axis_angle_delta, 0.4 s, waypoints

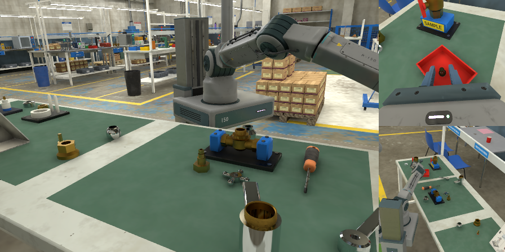R 884 -69 39, 66 -38 -65, -50 -86 0, 34. Base. Camera 964 -731 325, -80 51 -32, 54 84 -4

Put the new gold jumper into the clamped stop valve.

position: -4.0 -1.3 2.9; rotation: 0.50 0.25 -0.83 3.0
base: 0.0 0.0 0.0
